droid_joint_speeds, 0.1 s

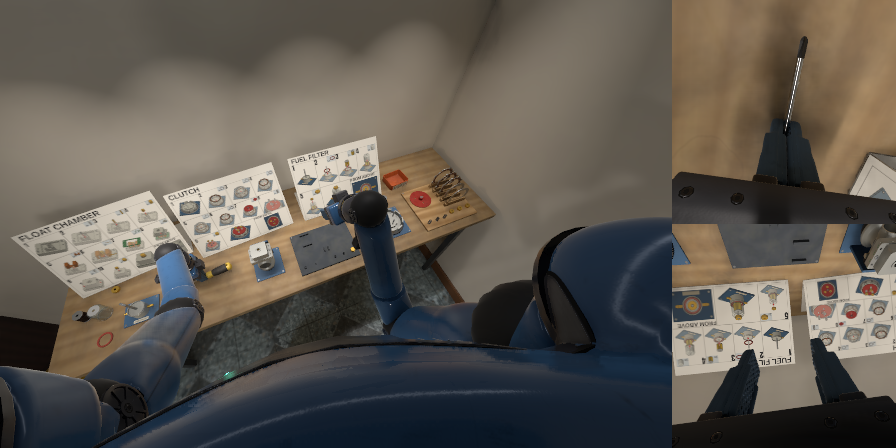R joints -17 6 140 1 -106 -1, 486 -90 381, 62 20 -76, -32 95 -1, 54. L joints 29 29 44 0 -74 -104, 520 458 17, 0 0 -100, 97 25 0, 5. Torso joints 842. Base. Camera 99 -14 914, 53 -11 -84, -21 -98 0

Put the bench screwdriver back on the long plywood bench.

[-0.01, 0.00, -0.01, 0.00, 0.00, 0.00, 0.42, 0.00, 0.01, -0.02, 0.00, 0.01, 0.00, 1.00, 0.000, 0.000, 0.000, 0.00]
